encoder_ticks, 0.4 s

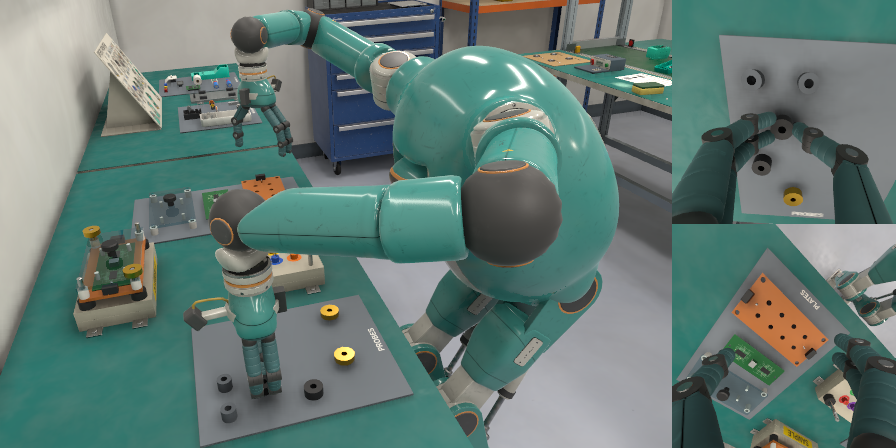R joints 105 99 -58 128 110 -94 -78, 390 -292 940, 0 0 -100, -71 71 0, 110, tips 0 -64 146, 12 63 147, -12 63 147. L joints 109 88 -84 110 -84 79 -44, 491 320 827, 0 3 -100, 1 -100 -3, 17, tips 0 17 145, 12 -17 147, -12 -17 147. Torso joints 365. Base. Camera 520 891 1347, -21 -86 -46, -96 26 -5
3245,3174,1392,3509,3302,973,1166,110,0,-64,146,12,63,147,-12,63,147,3288,3046,1090,3295,1092,2948,1552,17,0,17,145,12,-17,147,-12,-17,147,365,0,0,2048

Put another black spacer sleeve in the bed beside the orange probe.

3243,3173,1391,3509,3300,975,1165,110,0,-64,146,12,63,147,-12,63,147,3387,3043,1126,3325,1165,3053,1607,1,0,10,143,12,-12,145,-12,-12,145,366,0,0,2048
